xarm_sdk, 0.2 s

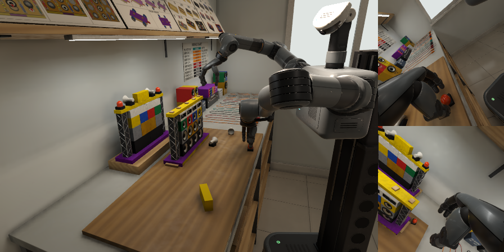R 523 -316 297, 0 1 -100, 95 -31 0, 54, tips 17 12 124, 27 82 125, 6 82 125, -16 82 121. L 341 -62 56, 0 0 -100, 18 98 0, 41, tips 17 -18 124, 26 -76 124, 6 -76 125, -15 -76 121. Base. Camera 544 947 508, 8 -94 -34, -100 -6 -5
right.set_servo_cartesian([523.0, -316.4, 297.4, -179.8, -0.5, 71.9])
right.set_gripper_position(476)
right.move_thumb(16.9, 11.7, 123.6)
right.move_index(26.7, 81.8, 124.9)
right.move_middle(5.6, 81.9, 124.5)
right.move_ring(-15.7, 82.2, 120.9)
left.set_servo_cartesian([340.8, -62.2, 55.7, -179.8, -0.2, 169.8])
left.set_gripper_position(363)
left.move_thumb(16.6, -18.2, 123.6)
left.move_index(26.2, -75.8, 124.3)
left.move_middle(5.6, -75.6, 124.6)
left.move_ring(-15.1, -75.6, 121.0)
base.move(0.0, 0.0, 0.0)

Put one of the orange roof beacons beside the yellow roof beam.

right.set_servo_cartesian([523.0, -316.7, 297.1, -179.7, -0.5, 71.9])
right.set_gripper_position(478)
right.move_thumb(17.0, 11.6, 123.6)
right.move_index(26.9, 81.1, 124.5)
right.move_middle(5.6, 81.1, 124.5)
right.move_ring(-16.0, 82.0, 120.9)
left.set_servo_cartesian([340.9, -62.3, 37.6, -179.8, -0.1, 169.9])
left.set_gripper_position(303)
left.move_thumb(16.6, -22.2, 123.6)
left.move_index(26.2, -71.8, 124.3)
left.move_middle(5.6, -70.6, 124.6)
left.move_ring(-15.2, -70.6, 121.0)
